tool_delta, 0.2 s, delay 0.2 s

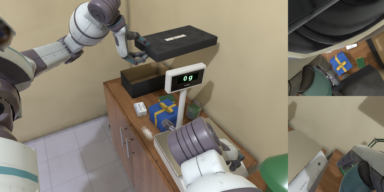R 189 543 328, 0 100 0, 89 0 45, 119, tips 21 -14 152, 30 130 154, 6 130 155. L -3 363 783, 79 40 47, 33 -92 22, 22, tips 21 -40 153, 29 -79 156, 5 -84 155. Camera 1644, -1 62 79, 100 1 0

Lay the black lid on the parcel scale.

R500500500500500500500 L405512485500496501485t504474491i500522493m500512495
